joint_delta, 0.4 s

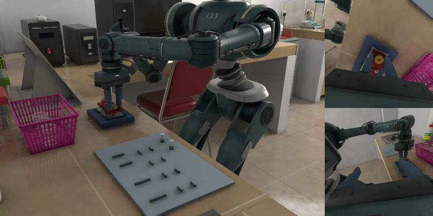R joints 11 28 16 130 -71 89 -36, 338 -153 215, 12 97 -20, 99 -12 3, 110. L joints 86 16 -87 76 -95 91 164, 524 48 66, 1 0 -100, 97 26 1, 31. Torso joints 317. Base. Camera 890 946 421, -49 -79 -36, -85 53 -1

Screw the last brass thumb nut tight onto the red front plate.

L503501498502503498330488
